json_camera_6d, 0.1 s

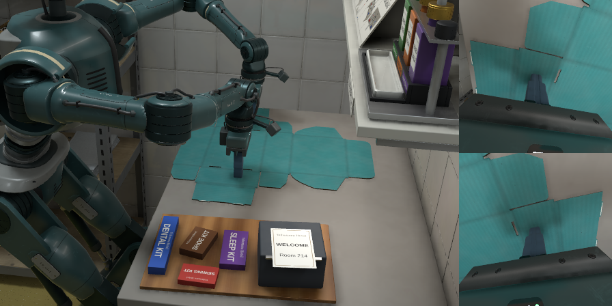R 22 47 1471, -2 88 47, -15 46 -88, 0. L 64 -95 1735, -2 88 47, -13 46 -88, 0. Base. Camera 1555, 2 -88 -48
{"right": {"position": [0.022, 0.047, 1.471], "rotation": [0.989, 0.082, -0.121, -0.146, 0.462, -0.875], "gripper": 0.000}, "left": {"position": [0.064, -0.095, 1.735], "rotation": [0.991, 0.080, -0.109, -0.134, 0.461, -0.877], "gripper": 0.000}, "base": [0.000, 0.000, 0.000]}

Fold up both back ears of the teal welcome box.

{"right": {"position": [0.023, 0.038, 1.464], "rotation": [0.989, 0.090, -0.115, -0.144, 0.461, -0.876], "gripper": 0.000}, "left": {"position": [0.065, -0.108, 1.734], "rotation": [0.991, 0.090, -0.102, -0.132, 0.463, -0.877], "gripper": 0.000}, "base": [0.000, 0.000, 0.000]}
